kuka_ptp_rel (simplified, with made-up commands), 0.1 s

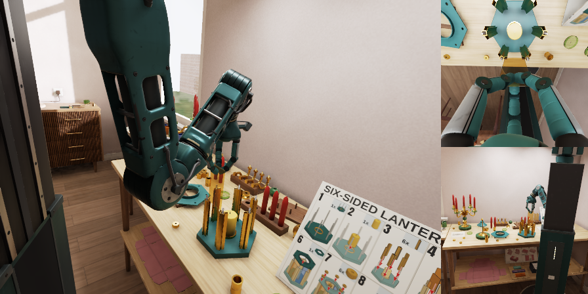R joints -39 3 131 29 -104 149, 285 233 272, -3 -2 -100, -8 -100 2, 0, tips 0 -6 151, 6 3 152, -9 5 152. Torso joints 832. Base. Camera 130 -346 544, 24 91 -33, 97 -22 9

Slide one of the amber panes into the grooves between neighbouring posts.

PTP_REL {A1 -0.05, A2 -0.37, A3 -0.58, A4 -0.13, A5 0.86, A6 -0.44}
GRIP(18.7)
